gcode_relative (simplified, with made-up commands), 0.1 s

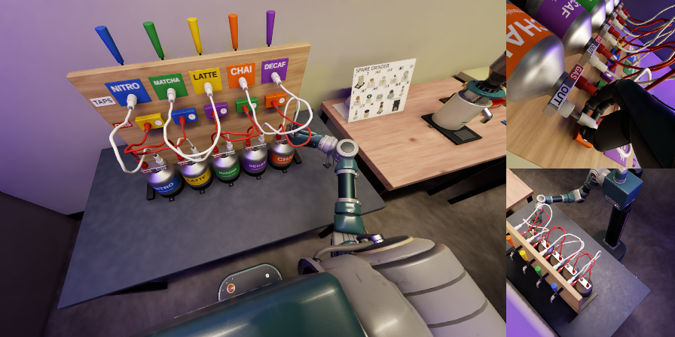R 589 -337 230, 100 -2 -5, 2 100 -3, 11, tips 15 34 124, 24 61 125, 6 60 125, -10 43 56, -22 42 51. Base. Head -16 56. Camera 120 -24 719, 54 -15 -83, -28 -96 0

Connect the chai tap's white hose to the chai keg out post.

G91 G1 X0.0 Y-0.1 Z-3.5 A0.0 B0.0 C0.0 S0.5
